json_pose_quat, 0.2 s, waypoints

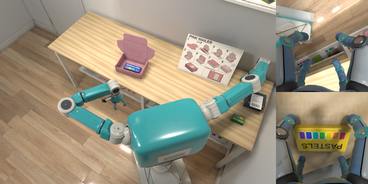R 294 -812 27, -1 0 -100, 83 -56 -1, 118, tips 0 -66 123, 66 0 123, 0 66 123, -66 0 123. L 340 232 135, 0 1 -100, 56 83 0, 71, tips 0 42 123, 42 0 123, 0 -42 123, -42 0 123. Base. Camera -347 215 1322, 53 -10 -84, -27 -96 -5
{"right": {"position": [0.294, -0.812, 0.027], "rotation": [0.003, -0.884, -0.468, 0.004], "gripper": 0.118, "thumb": [0.000, -0.066, 0.123], "index": [0.066, 0.000, 0.123], "middle": [0.000, 0.066, 0.123], "ring": [-0.066, 0.000, 0.123]}, "left": {"position": [0.340, 0.232, 0.135], "rotation": [0.002, -0.291, -0.957, -0.002], "gripper": 0.071, "thumb": [0.000, 0.042, 0.123], "index": [0.042, 0.000, 0.123], "middle": [0.000, -0.042, 0.123], "ring": [-0.042, 0.000, 0.123]}, "base": [0.000, 0.000, 0.000]}

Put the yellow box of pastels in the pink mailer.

{"right": {"position": [0.294, -0.812, 0.014], "index": [0.067, 0.000, 0.123]}, "left": {"gripper": 0.072, "thumb": [0.000, 0.043, 0.123], "middle": [0.000, -0.043, 0.123], "ring": [-0.043, 0.000, 0.123]}}
